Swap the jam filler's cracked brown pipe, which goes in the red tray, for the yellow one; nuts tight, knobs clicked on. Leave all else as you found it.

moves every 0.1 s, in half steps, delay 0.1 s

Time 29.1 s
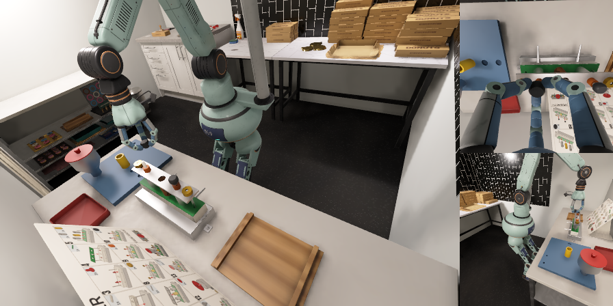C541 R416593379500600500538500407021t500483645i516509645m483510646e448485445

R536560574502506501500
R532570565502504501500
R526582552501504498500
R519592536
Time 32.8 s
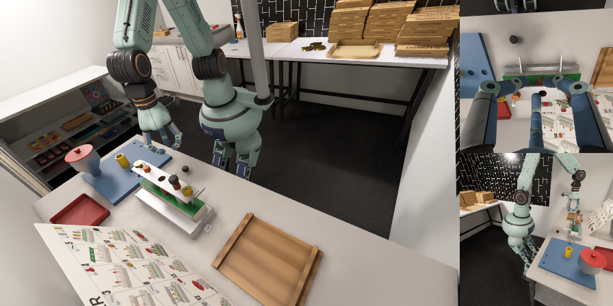C541 R434595370500600501537501407027t500476645i518510644m482510644e451486441

R524472406498496499500
R523480407498494499500m499501501
R515512437
R508542470
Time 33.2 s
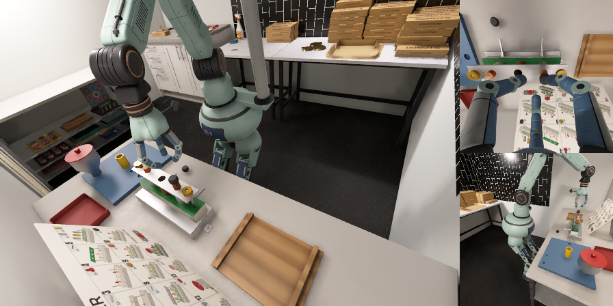C541 R440589349500600501540501408038t500473646i523514646m477513646e451492428

R502548492
R500542500
R499534502
R500532500
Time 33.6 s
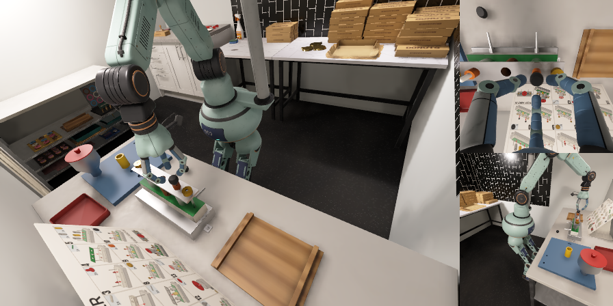C541 R441597345500600500540500409038t500473646i523514646m477514647e451496422

R500526500
R500520500
hold
hold
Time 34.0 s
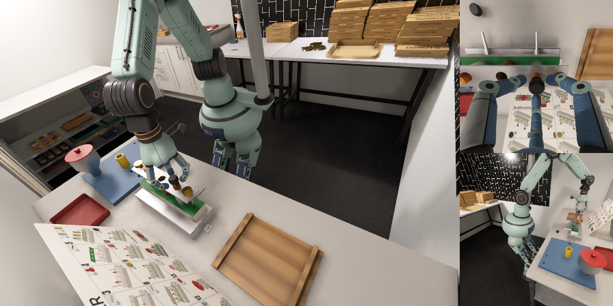C541 R441603345500600500540500409038t500473646i523514646m477514647e451498419

R500500500t500504500i496498500m505497500
hold
Rt500504500i496498500m505497500
Rt500504500i496498500m505497499
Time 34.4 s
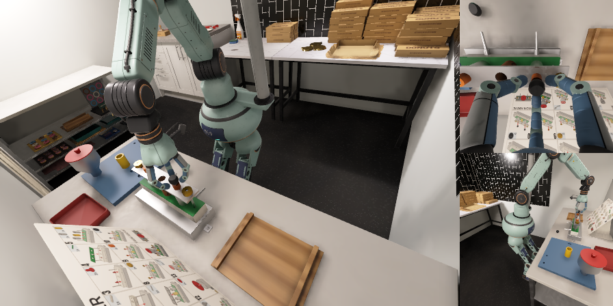C541 R441604345500600500540500409032t500476646i521512646m480512647e451498419

Rt500504500i496498500m505497499
Rt500504500i496497500m505497500
Rt500499500i499499500m501500500
Rt500509496i488493493m512493493
